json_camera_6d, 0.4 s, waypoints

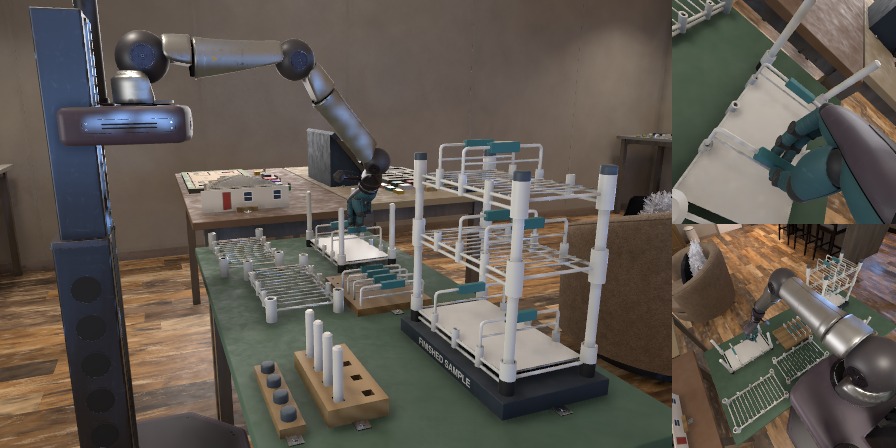R 62 10 1564, 2 98 21, -34 -19 92, 9, tips 15 35 124, 24 58 126, 7 58 125, -10 42 57, -21 40 52. Base. Camera 481, -1 -97 -23
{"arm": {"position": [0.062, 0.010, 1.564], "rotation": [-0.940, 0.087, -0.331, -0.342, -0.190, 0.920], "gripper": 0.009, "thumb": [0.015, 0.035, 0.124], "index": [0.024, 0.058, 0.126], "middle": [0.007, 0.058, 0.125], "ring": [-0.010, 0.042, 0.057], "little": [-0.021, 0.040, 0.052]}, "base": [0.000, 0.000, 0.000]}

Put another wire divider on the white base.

{"arm": {"position": [0.063, 0.023, 1.568], "rotation": [-0.940, 0.088, -0.331, -0.342, -0.190, 0.920], "gripper": 0.000, "thumb": [0.015, 0.038, 0.123], "index": [0.024, 0.056, 0.125], "middle": [0.006, 0.056, 0.124], "ring": [-0.010, 0.042, 0.056], "little": [-0.020, 0.040, 0.053]}, "base": [0.000, 0.000, 0.000]}
